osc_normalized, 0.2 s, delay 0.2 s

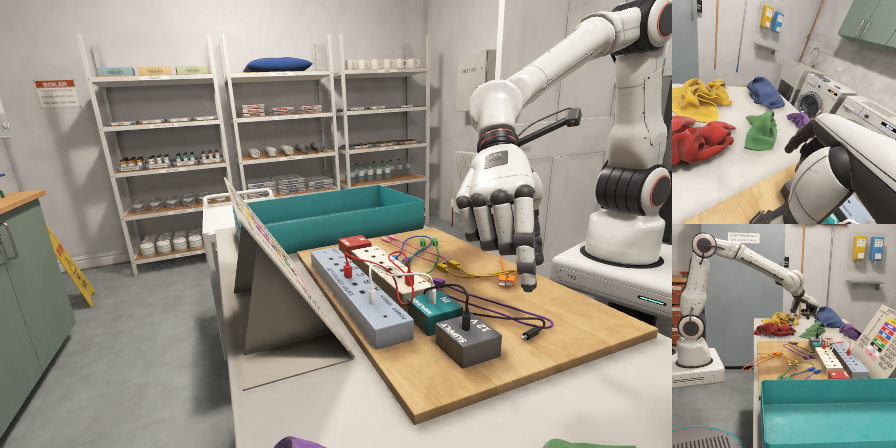R 619 57 156, -1 30 -95, 92 39 11, 75, tips 22 1 177, 22 133 178, 9 62 106, -14 57 93, -30 55 85. Base. Camera 1134 312 388, -53 -80 -29, -82 57 -6

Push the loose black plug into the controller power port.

[0.010, 0.021, -0.008, 0.073, -0.064, -0.313, 0.26, 0.000, 0.037, -0.001, 0.000, -0.045, 0.001, 0.000, 0.000, 0.000, 0.000, 0.000, 0.000, 0.000, 0.000, 0.000, 0.000, 0.000, 0.000]
